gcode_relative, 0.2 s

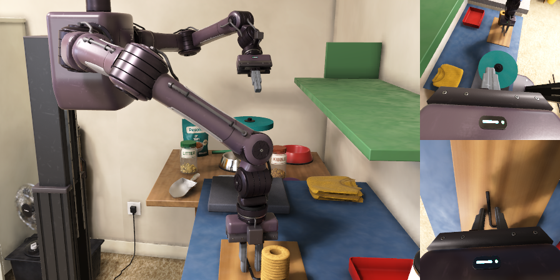R 502 -391 20, 0 0 -100, 98 19 0, 22. L 529 106 360, 13 -68 -72, -98 -19 0, 0. Base. Camera 468 -1263 556, -7 96 -26, 100 7 0

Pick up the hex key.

T1 G91 G1 X-0.3 Y0.4 Z-0.3 A0.0 B0.1 C-0.5 S0.0
T2 G91 G1 X-0.7 Y0.5 Z0.3
